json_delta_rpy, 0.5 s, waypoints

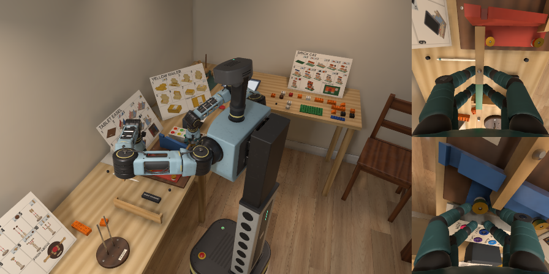R 419 -177 52, 15 -21 -97, 81 59 0, 27, tips 19 -22 131, 19 21 131, -19 13 131, -19 -13 131. L 484 200 162, 4 1 -100, -97 -26 -4, 5, tips 19 9 130, 19 -12 131, -19 -12 130, -19 9 130. Base. Camera -407 903 1212, 43 -64 -64, -82 -57 1

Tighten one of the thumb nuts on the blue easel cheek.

{"right": {"position": {"x": -3.1, "y": -1.4, "z": 0.8}, "rotation": {"roll": 0.0, "pitch": 0.1, "yaw": -13.1}, "grip": 0.26, "thumb": {"thumb_x": 0.0, "thumb_y": -1.6, "thumb_z": 0.0}, "index": {"index_x": 0.0, "index_y": 0.5, "index_z": -0.2}, "middle": {"middle_x": 0.0, "middle_y": -7.4, "middle_z": 0.0}, "ring": {"ring_x": 0.0, "ring_y": 7.4, "ring_z": 0.0}}, "left": {"position": {"x": 0.1, "y": -0.1, "z": 0.1}, "grip": 0.00, "thumb": {"thumb_x": -0.4, "thumb_y": -26.0, "thumb_z": -16.0}, "index": {"index_x": -1.0, "index_y": 40.9, "index_z": -32.0}, "middle": {"middle_x": -1.0, "middle_y": 39.0, "middle_z": -30.0}, "ring": {"ring_x": 0.0, "ring_y": -38.9, "ring_z": -32.0}}, "base": {"forward": 0.1, "left": 0.1, "turn_left": 0.0}}
